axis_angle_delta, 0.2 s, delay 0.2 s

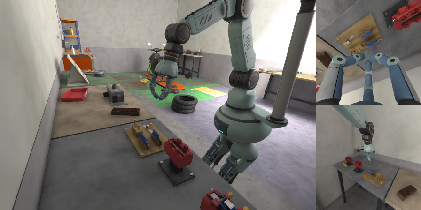R 518 176 217, 25 10 -96, 66 71 24, 9, tips 0 -18 144, 9 5 142, -9 5 142. Base. Camera 658 754 428, -21 -90 -38, -98 21 4

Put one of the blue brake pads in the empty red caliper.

position: -2.8 1.9 -1.9; rotation: -0.28 0.38 0.88 27.3; gripper: 2.7; thumb: 0.0 -0.3 0.3; index: 1.0 0.6 0.5; middle: -1.0 0.6 0.5
base: 0.0 0.0 0.0
